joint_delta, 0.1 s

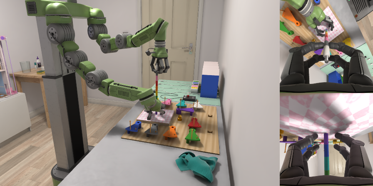R joints 9 32 12 42 90 -116 -149, 608 -79 831, 0 79 -61, -100 0 0, 44, tips 18 -30 147, 18 30 146, -18 29 147, -18 -29 147. L joints -26 56 35 21 60 -148 46, 620 -69 1055, 0 0 -100, -76 65 0, 6, tips 19 11 130, 18 -12 130, -18 -5 130, -18 6 130. Torso joints 693. Base. Camera 889 -1159 1310, -32 89 -31, 94 33 -1

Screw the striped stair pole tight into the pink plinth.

R499498498489492511482501t501498501i500499501m500500500r500500500 L498537417552513490237494t500489492i500519487m500518488r500482488 T501 B500500500
